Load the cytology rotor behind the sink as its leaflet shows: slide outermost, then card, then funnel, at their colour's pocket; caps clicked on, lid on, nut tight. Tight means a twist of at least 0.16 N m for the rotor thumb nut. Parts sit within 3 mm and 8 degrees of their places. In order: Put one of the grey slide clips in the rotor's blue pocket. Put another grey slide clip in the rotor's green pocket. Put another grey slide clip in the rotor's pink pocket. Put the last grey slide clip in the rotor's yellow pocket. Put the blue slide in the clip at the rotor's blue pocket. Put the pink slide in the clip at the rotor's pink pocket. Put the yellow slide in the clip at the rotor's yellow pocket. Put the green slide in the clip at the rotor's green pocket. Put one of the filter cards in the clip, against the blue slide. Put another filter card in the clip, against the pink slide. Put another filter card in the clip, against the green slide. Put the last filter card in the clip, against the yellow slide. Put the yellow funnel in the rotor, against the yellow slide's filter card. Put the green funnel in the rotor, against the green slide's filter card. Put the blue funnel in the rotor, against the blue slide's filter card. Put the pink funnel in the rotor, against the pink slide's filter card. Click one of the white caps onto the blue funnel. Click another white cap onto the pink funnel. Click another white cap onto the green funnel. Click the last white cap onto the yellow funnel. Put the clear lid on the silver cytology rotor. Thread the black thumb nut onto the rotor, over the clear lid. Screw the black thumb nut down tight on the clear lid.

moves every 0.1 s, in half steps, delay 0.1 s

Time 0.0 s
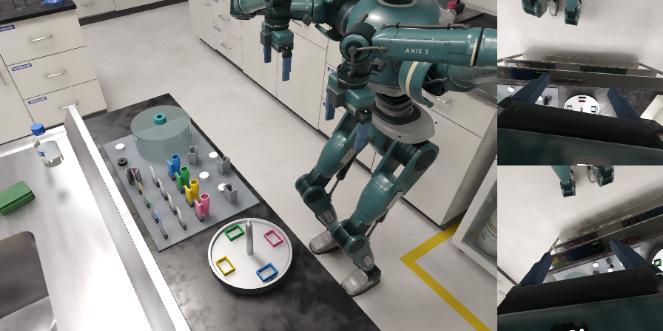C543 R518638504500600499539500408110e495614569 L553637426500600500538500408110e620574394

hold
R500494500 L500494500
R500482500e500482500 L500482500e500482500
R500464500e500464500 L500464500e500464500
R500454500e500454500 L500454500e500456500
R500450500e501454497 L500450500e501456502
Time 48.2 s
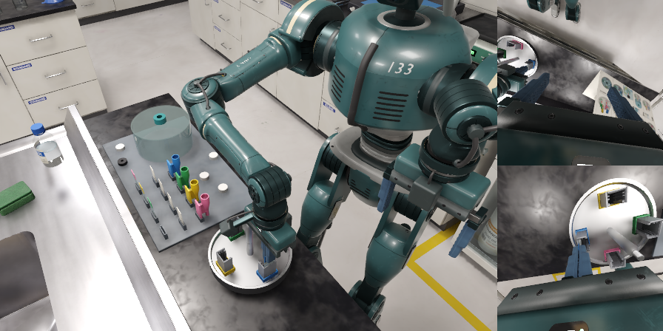C543 R506676366499600500444500583000e473618434 L564620342500600500568500426110e638558334

R500506500
hold
hold
R500502500500502500514
hold
hold
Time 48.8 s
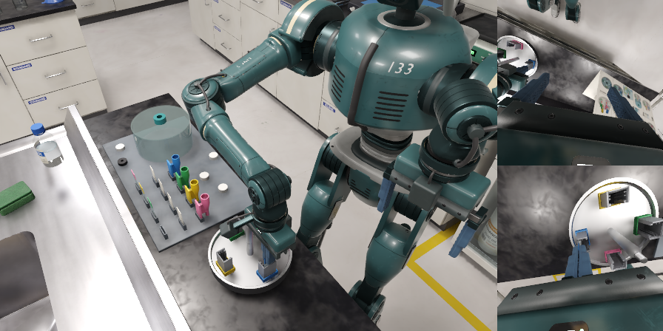C543 R506677366499600500445500583008e473618434 L564620342500600500568500426110e638558334

hold
R500492500
R500474500
R494450506501502502500
R483428514501508502500
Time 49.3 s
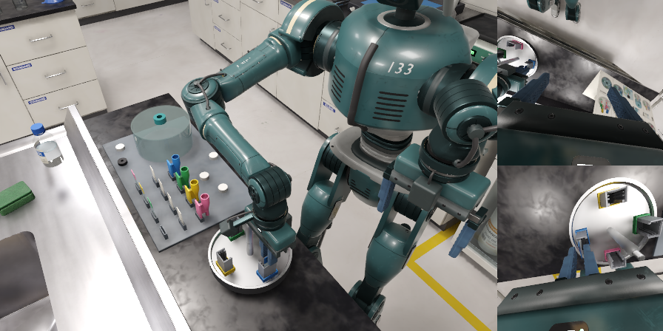C543 R506673367499600500445500583014e472615434 L564620342500600500568500426110e638558334

R462422530500518500500
R433440553500534500500
R412464572500544500500
R402484582502550499500
R396498585502554499500
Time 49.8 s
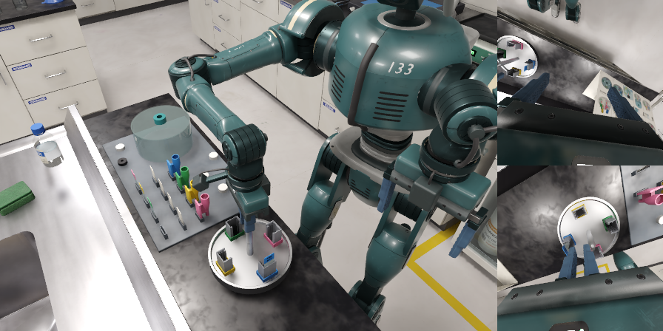C543 R490657380499600499471500596014e462609453 L564620342500600500568500426110e638558334

R396502585500554500500
R396502585500552500500
R396500585502552499500
R395500586502554499500
R396500585500554500500
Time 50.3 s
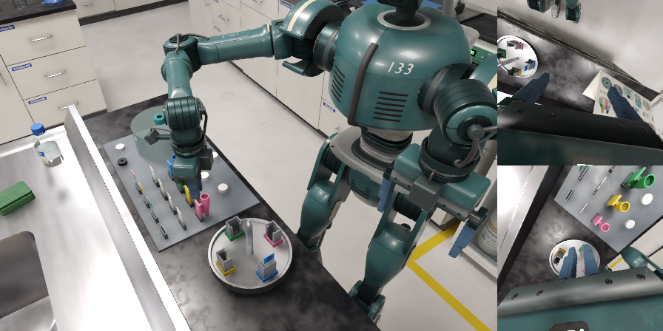C543 R461657404500600500522500598014e457609481 L564620342500600500568500426110e638558334

R396502585501554502500
R395508583501554502500
R397522582500552500500e510496551
R395540583502552499500e511498544
R406556578502548499500
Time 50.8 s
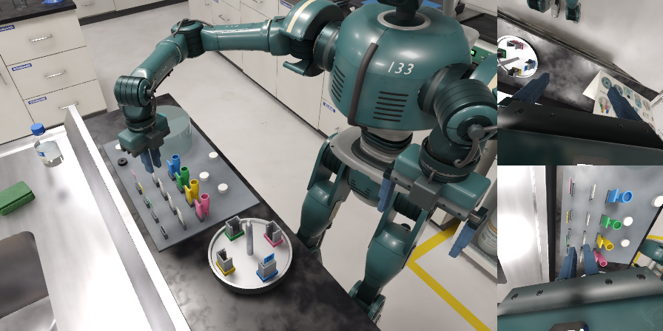C543 R432661428500600500567500574014e460608498 L564620342500600500568500426110e638558334

R421564564500540500500
R445556545501528502500
R471536523501514502500
R491518505
hold
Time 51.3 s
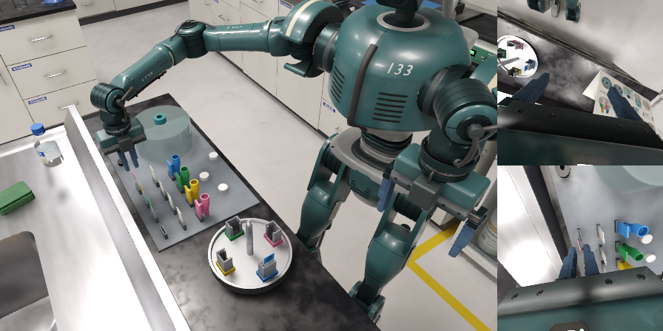C543 R416674441501600500585499553014e461611500 L564620342500600500568500426110e638558334

hold
hold
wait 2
R503506501498502501500
R503514501
R503522501
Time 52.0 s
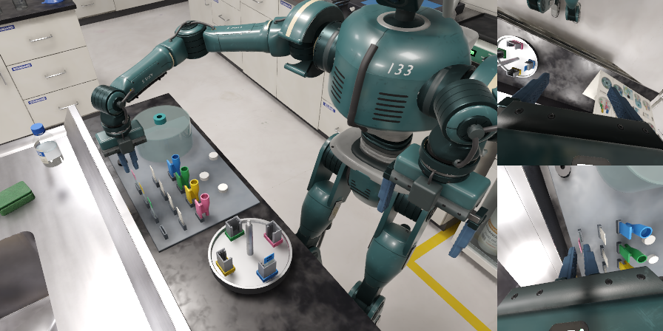C543 R416675441500600500585500552014e461612501 L564620342500600500568500426110e638558334

R502526499
R500522500
R500514500
R500508500
hold
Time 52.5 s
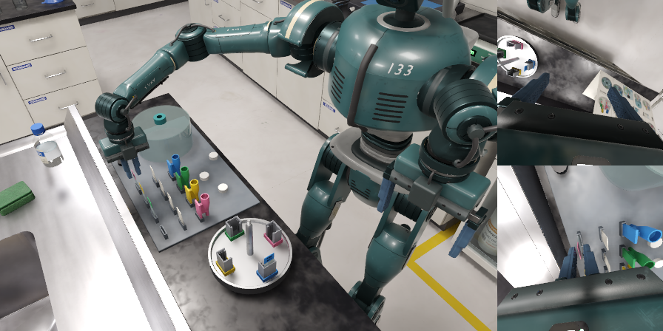C543 R417680441500600499585501552014e461613500 L564620342500600500568500426110e638558334

hold
R500500500500500500486
hold
hold
hold
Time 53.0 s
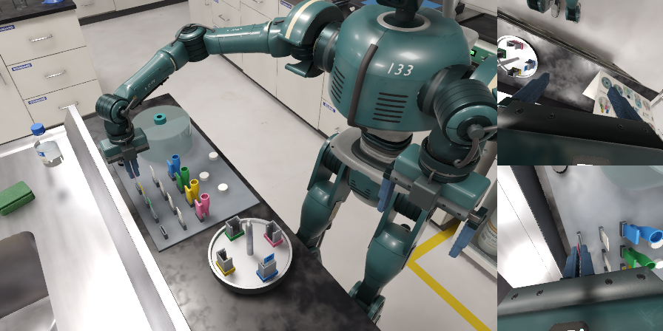C543 R416681441500600499585501552001e461613500 L564620342500600500568500426110e638558334

hold
hold
R500474500
R500448500
R505432497501494502500
R516426491501484502500
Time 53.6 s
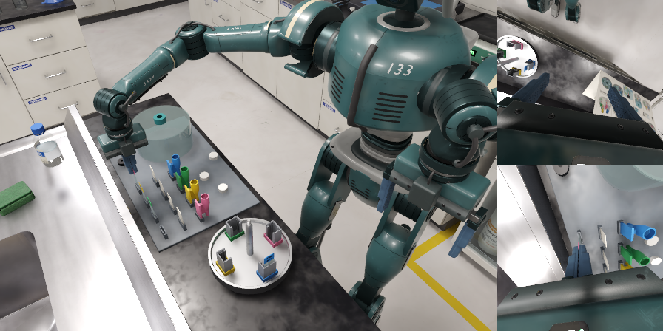C543 R417673441499600499585501553000e461611501 L564620342500600500568500426110e638558334

R538426481500462500500
R561436470500440500500
R579462461500424500500
R589488455500414500500
R595500452500410500500e496494489
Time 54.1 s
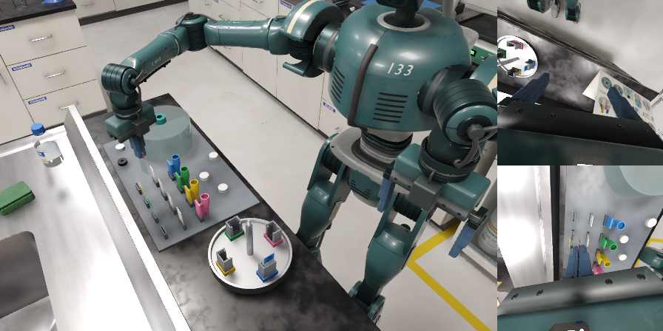C543 R432658433499600499548501588000e461607502 L564620342500600500568500426110e638558334

R595500452502410499500e494498481
R593500453501410497500e491506468
R593502453499408498500e491508464
R594500455500408500500e490504457
R594500455500410500500e490500449
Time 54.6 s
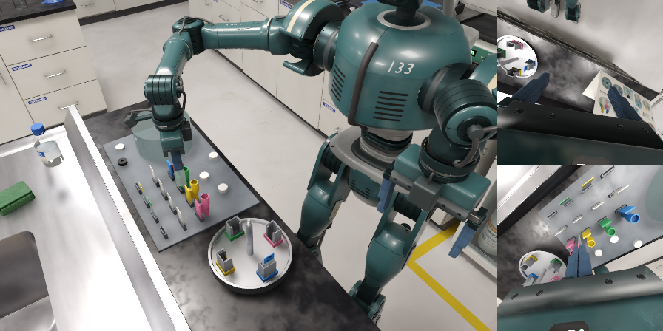C543 R458658420499600499462500593000e459608493 L564620342500600500568500426110e638558334

R593500453500410500500e491504439
R595500452499408498500
R596500454501408497500
R594500455502410499500
R593500453500410500500
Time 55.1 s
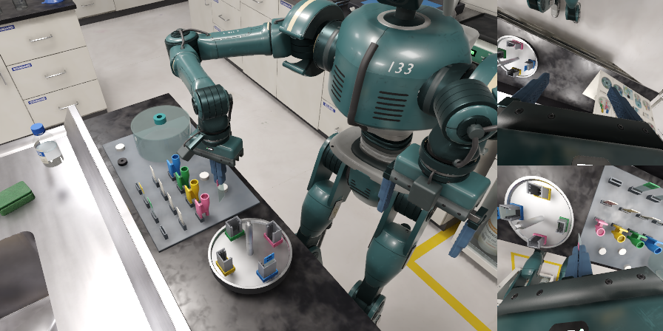C543 R484658406500600500405500530000e458609474 L564620342500600500568500426110e638558334

R593500453500408500500
R588500456500414500500
R579504461499424498500
R558516472499444498500
R534526483499466498500
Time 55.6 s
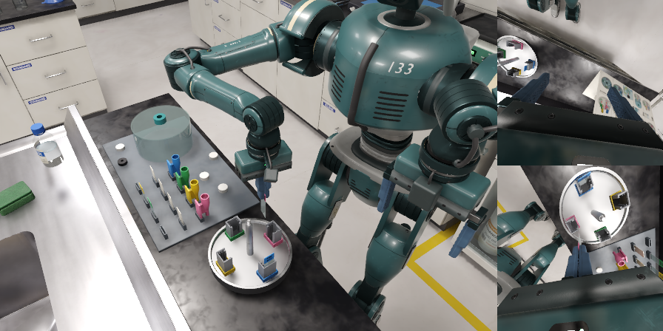C543 R508659395499600500412499453000e462611452 L564620342500600500568500426110e638558334

R516524491499486498500e505504488
R503518498500496500500e503504496
R500510500e502504499
hold
hold
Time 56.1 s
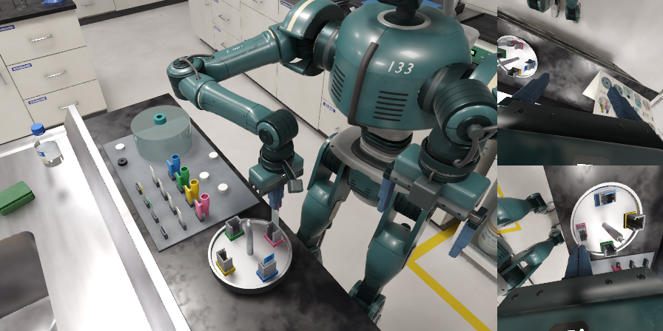C543 R511664393499600500417499444000e463612450 L564620342500600500568500426110e638557334

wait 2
R502500499
R503502498501502502500
R503504498
R502504499
R500506500
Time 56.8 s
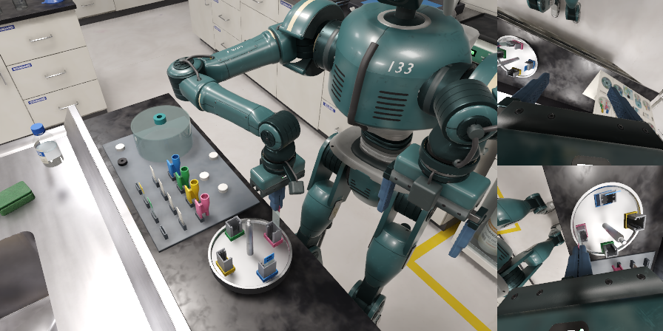C543 R512664393498600500417499444000e463613449 L564620342500600500568500426110e638557334

R500506500
R500506500
R500508500
R500508500
R500510500
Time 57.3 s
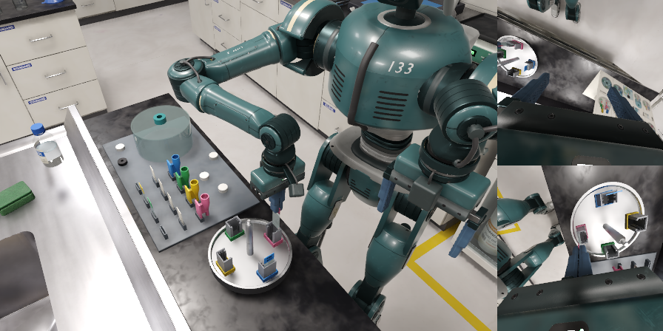C543 R512666393498600500417499444000e464614449 L564620342500600500568500426110e638557334

R500512500
R500512500
R500510500
R500510500
R500512500
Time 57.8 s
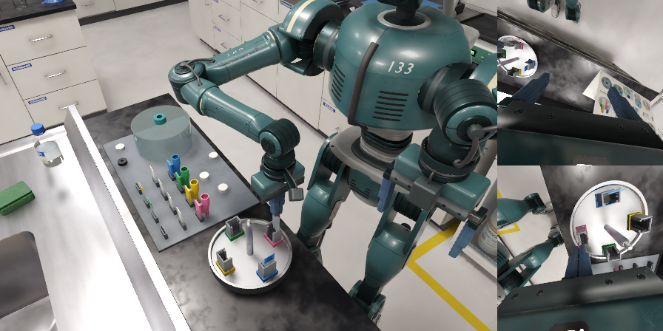C543 R512669393498600500417499444000e464615449 L564620342500600500568500426110e638557334

R500512500
R500510500
R500510500
R500512500
R500512500
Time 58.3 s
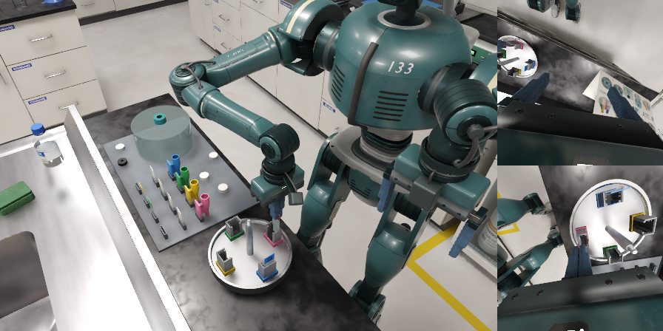C543 R512672393498600500417499444000e464617450 L564620342500600500568500426110e638557334

R500510500
R500510500
R500512500
R500512500
R500508500
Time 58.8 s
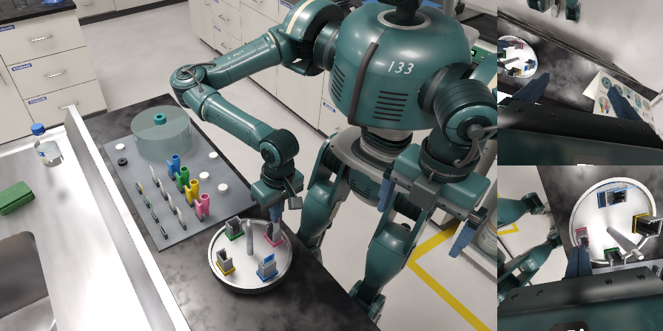C543 R512676393498600500417499444000e464618450 L564620342500600500568500426110e638557334

R500504500
R500502500
hold
hold
R500500500500500500514
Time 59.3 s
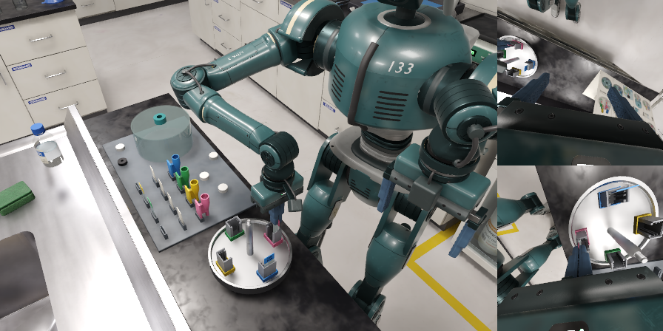C543 R512677393498600500417499444000e464619450 L564620342500600500568500426110e638557334

hold
hold
hold
R500498500
R500484500
R498466501
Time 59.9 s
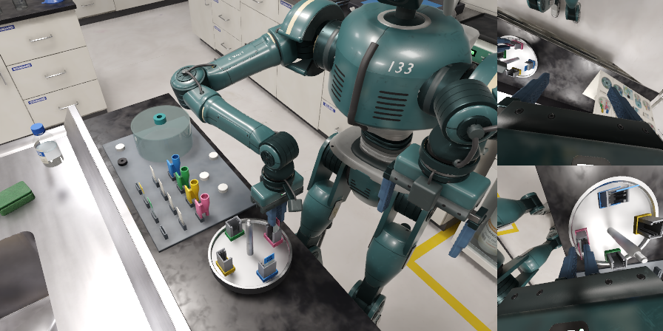C543 R512676393498600500417499444014e464618450 L564620342500600500568500426110e638557334

R487460505
R472466511
R444480522
R414494534
R394500543501502497500
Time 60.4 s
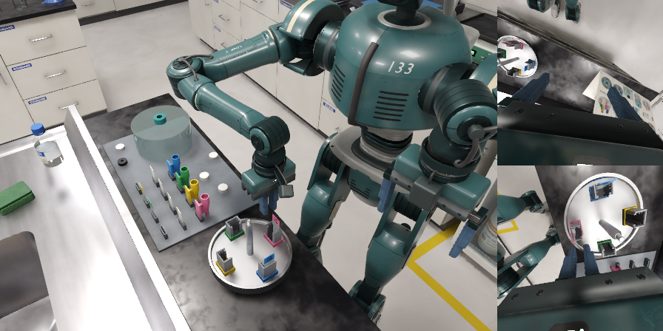C543 R502668396498600500417499444014e460613461 L564620342500600500568500426110e638557334

R382500547
R378500547
R378502547500502500500
R378502547
R379500546
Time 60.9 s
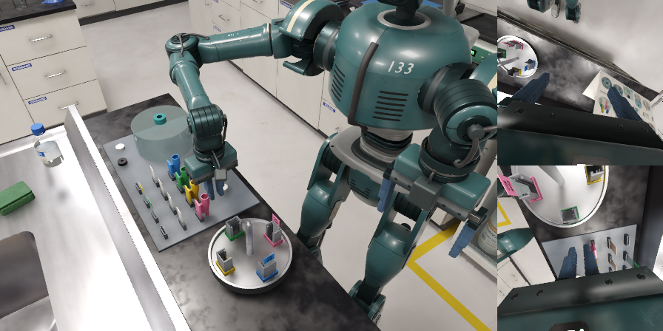C543 R469668410500600501416500446014e458610485 L564620342500600500568500426110e638558334

R378500547498502501500
R378500547
R382502547e503488521
R389504543
R413516532500502500500
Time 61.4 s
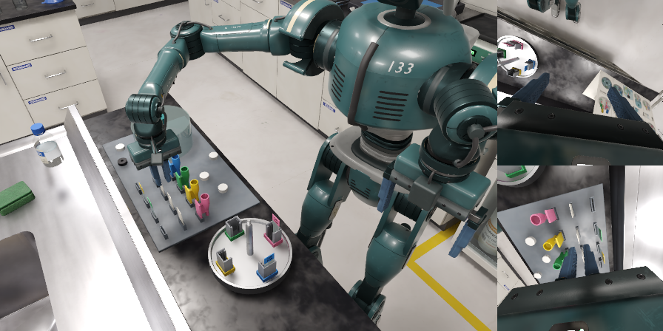C543 R436668423500600500415500447014e459608494 L564620342500600500568500426110e638557334

R439528522
R469528510
R490520503
R500510500
hold
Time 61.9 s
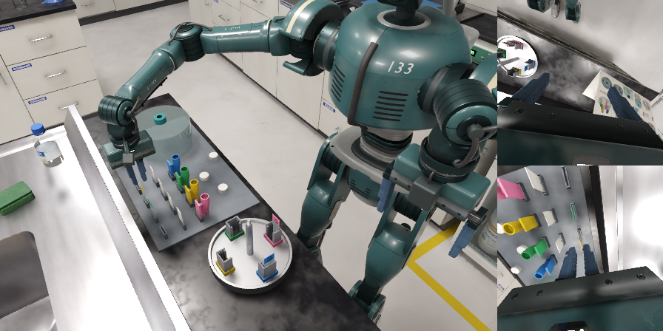C543 R424674428500600500415500448014e459610493 L564620342500600500568500426110e638557334

hold
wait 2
R499506498
R500514496499498503500
R501524497
R500528500
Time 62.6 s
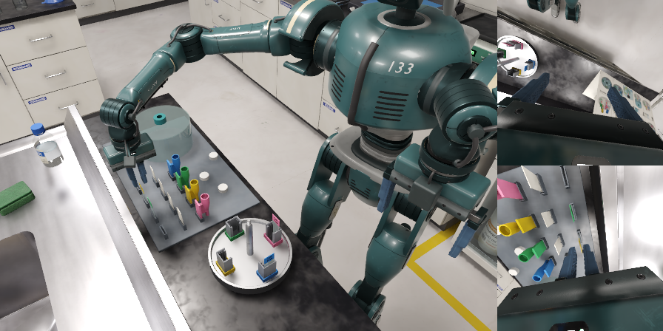C543 R424676427499600500415499447014e459611493 L564620342500600500568500426110e638557334

R500522500
R500514500
hold
R500502500
R500500500500502500486
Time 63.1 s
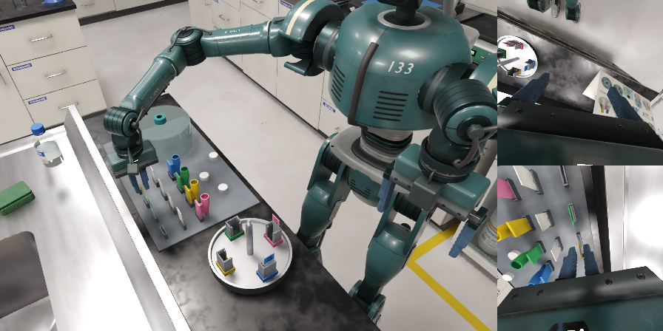C543 R424680427499600500415499447014e459612492 L564620342500600500568500426110e638557334

hold
R500500500500500500500
hold
hold
hold
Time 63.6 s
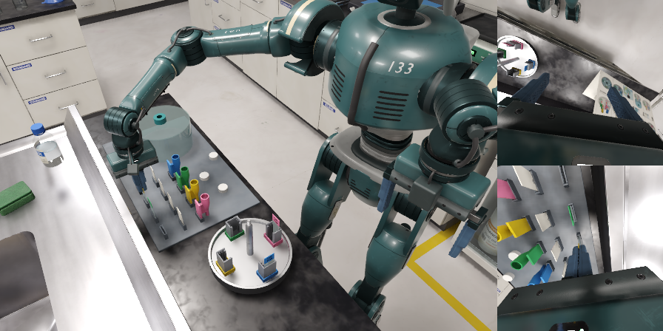C543 R424681427499600500415499447000e459612492 L564620342500600500568500426110e638557334

R498474501
R498448501
R500436500
R503432496
R513428486
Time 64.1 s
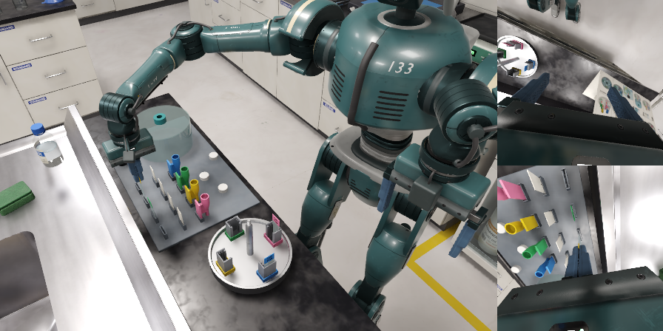C543 R425668427499600500415499447000e459608494 L564620342500600500568500426110e638557334

R529428470
R551452448500498500500
R572478428
R584494417502498499500e492494440
R590498411
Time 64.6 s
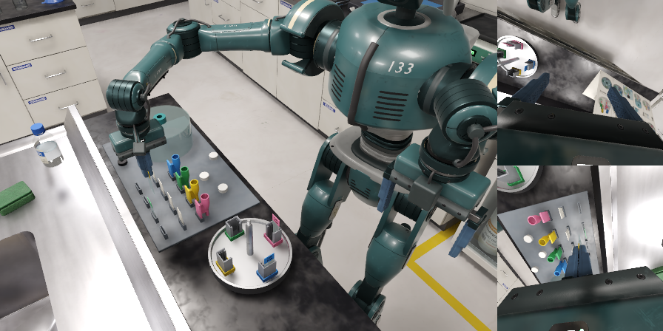C543 R440657411499600500416499446000e457605484 L564620342500600500568500426110e638557334

R590500411500498500500
R590500411
R589500409
R589500409500498500500
R587502413
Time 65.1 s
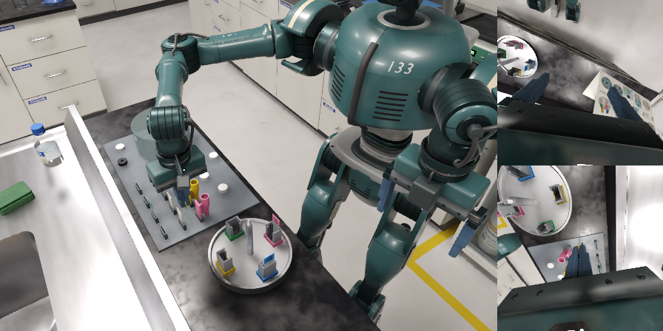C543 R465657386499600500417499445000e459606460 L564620342500600500568500426110e638557334

R580508421
R561520441497498499500
R539530460
R519528480
R506518494
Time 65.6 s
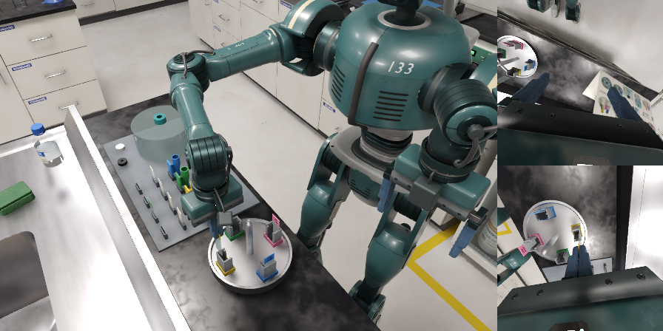C543 R480662371499600500417499444000e465609445 L564620342500600500568500426110e638557334

R500508500500500500500
hold
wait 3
R500502500
R499504503
R499506503
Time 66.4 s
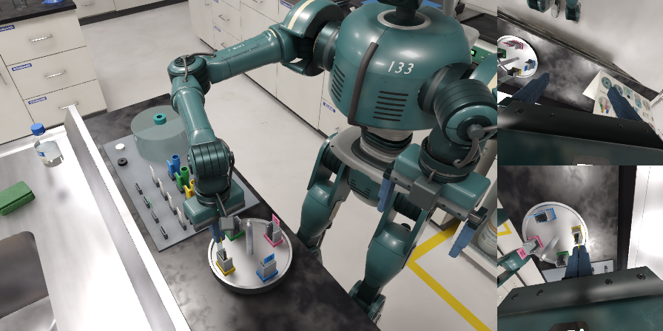C543 R480663372499600500417499444000e465609445 L564620342500600500568500426110e638557334

R501508502
R500510500
R500508500
R500506500
R500508500
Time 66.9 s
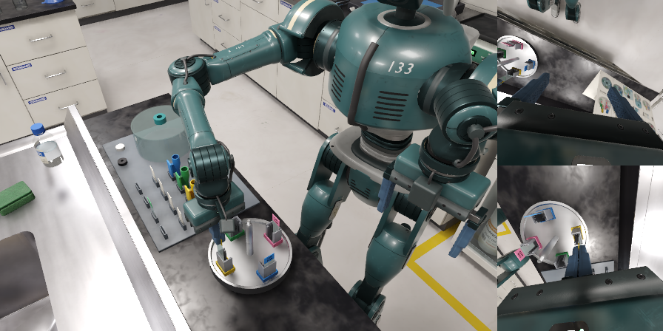C543 R480665372499600500417499444000e465610445 L564620342500600500568500426110e638557334

R500508500
R500510500
R500510500
R500512500
R500512500
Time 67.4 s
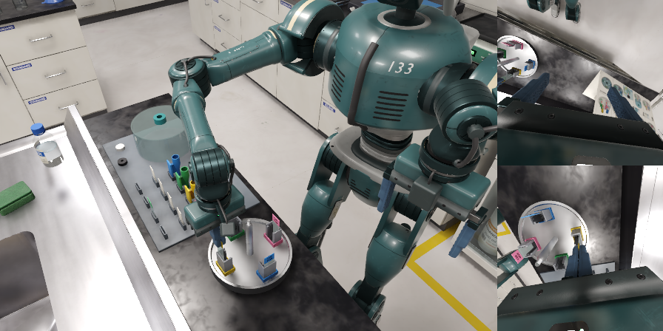C543 R480668372499600500417499444000e465612445 L564620342500600500568500426110e638557334

R500512500
R500510500
R500510500
R500510500
R500512500
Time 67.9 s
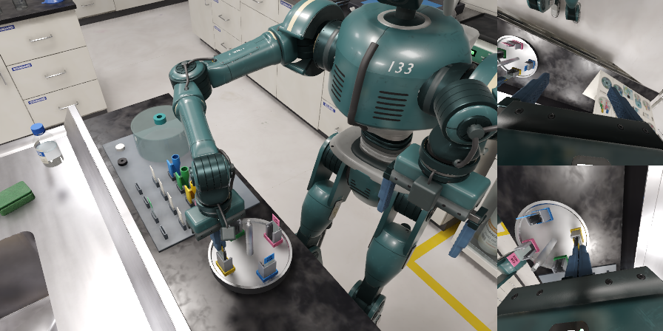C543 R480671372499600500417499444000e465613445 L564620342500600500568500426110e638557334

R500512500
R500510500
R500510500
R500512500
R500512500
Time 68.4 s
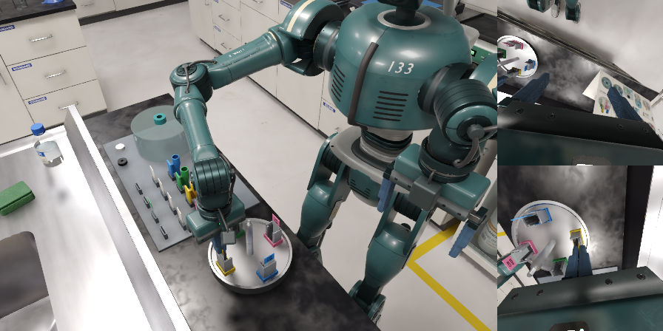C543 R480674372499600500417499444000e465615445 L564620342500600500568500426110e638557334

R500512500
R500508500
R500506500
hold
hold
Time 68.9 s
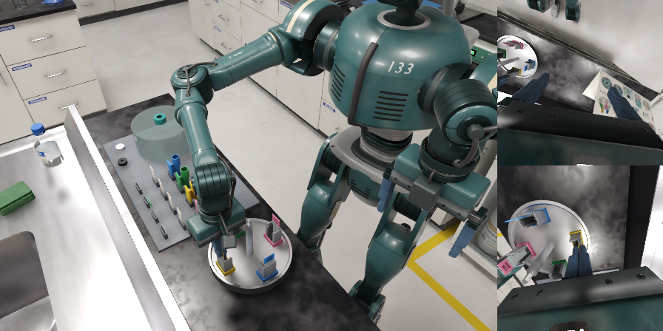C543 R480676372499600500417499444000e466616445 L564620342500600500568500426110e638557334

R500502500500500500514
hold
hold
hold
R500492500
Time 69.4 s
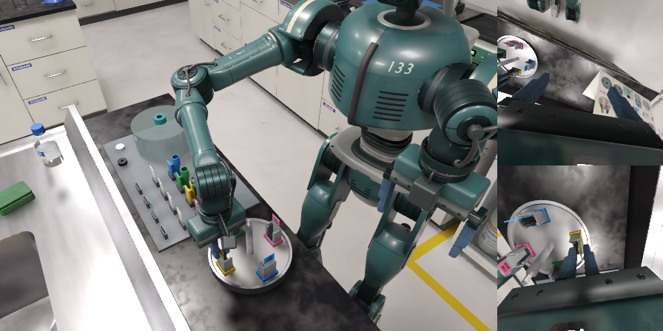C543 R480677372499600500417499444014e466616445 L564620342500600500568500426110e638557334

R500476500
R495462503
R486462512
R470470528
R445484549
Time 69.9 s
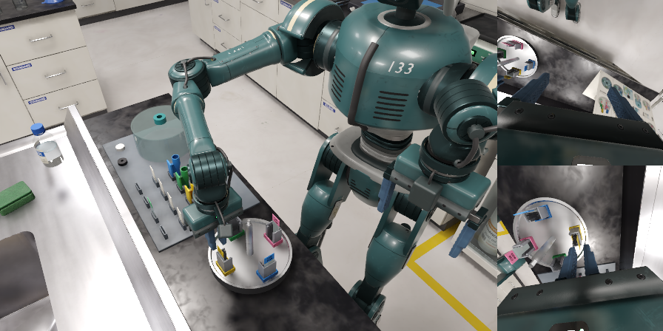C543 R476669375499600499417499444014e463612449 L564620342500600500568500426110e638558334

R425496567499502498500
R411502579
R405502585502502499500
R402500587502504499500
R403500584
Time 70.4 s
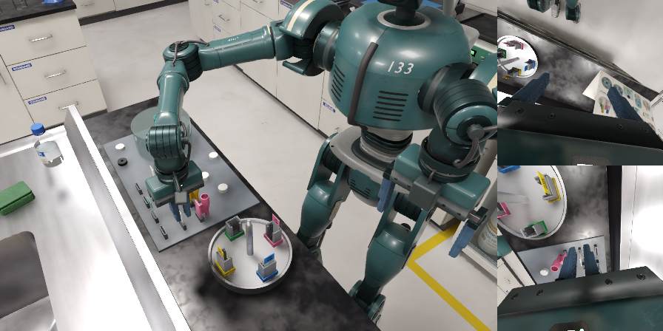C543 R452668396500600499416499446014e458610471 L564620342500600500568500426110e638558334

R406502582
R419508572500502500500e500490553
R441522554
R463528532
R483526514
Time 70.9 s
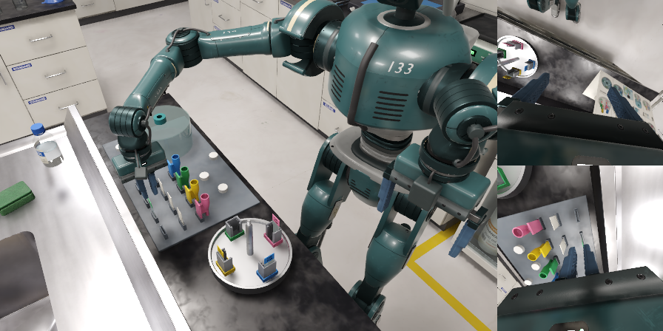C543 R433672414500600499415500447014e458610484 L564620342500600500568500426110e638558334

R494516506
hold
hold
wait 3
R501506497501502502500
R503514496
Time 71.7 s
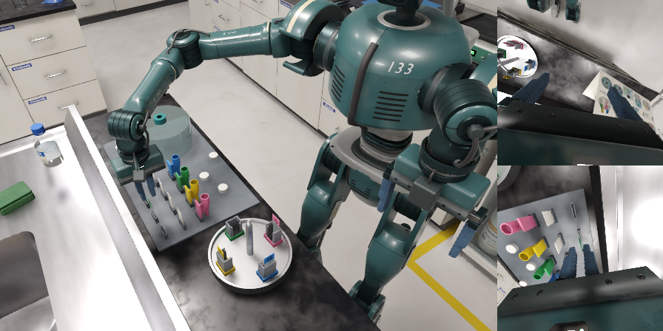C543 R432674414500600500415499447014e458611484 L564620342500600500568500426110e638558334

R503524496
R500526500
R500522500
R500516500
hold
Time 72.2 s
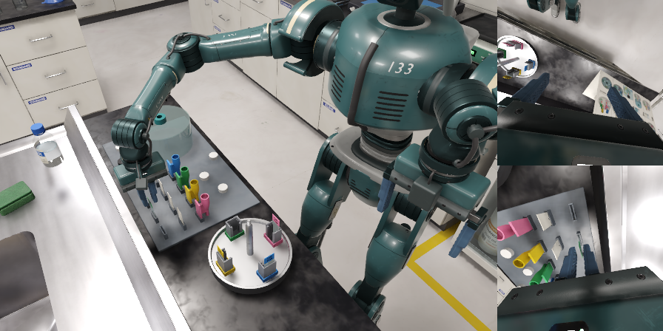C543 R432680414499600500415499448014e458613483 L564620342500600500568500426110e638558334

hold
R500500500500500500486
hold
hold
hold
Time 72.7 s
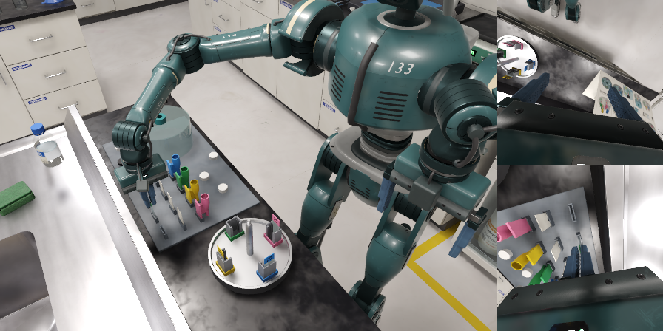C543 R432681414499600500415499448001e458613483 L564620342500600500568500426110e638558334

hold
hold
R500474500
R500448500
R503436498500504500500
